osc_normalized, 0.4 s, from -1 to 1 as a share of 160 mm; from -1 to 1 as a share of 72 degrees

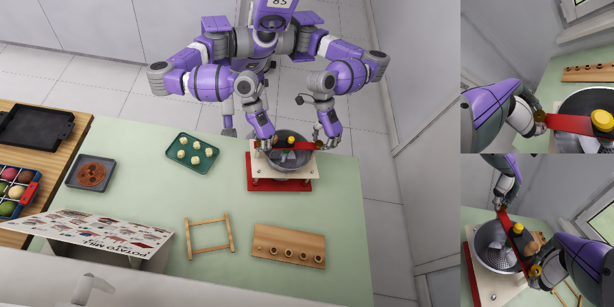R 535 -108 223, 0 0 -100, 91 41 0, 23, tips 15 26 125, 21 64 126, 3 64 126, -13 62 122. L 572 96 225, 1 -1 -100, -91 -41 0, 24, tips 15 -27 124, 21 -67 126, 4 -65 126, -13 -66 122. Base. Camera 1046 -386 1034, -50 17 -85, 21 98 7

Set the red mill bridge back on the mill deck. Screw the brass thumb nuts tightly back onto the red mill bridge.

[0.006, 0.002, -0.001, -0.005, -0.001, -0.571, 0.85, 0.015, 0.097, -0.036, -0.003, -0.050, -0.023, 0.004, -0.025, -0.015, 0.000, -0.024, 0.001, -0.009, -0.009, -0.004, 0.002, 0.003, -0.576, 0.85, 0.012, -0.056, -0.029, -0.007, 0.011, -0.016, -0.001, -0.019, -0.013, 0.000, 0.000, 0.000, 0.000, 0.000, 0.000]
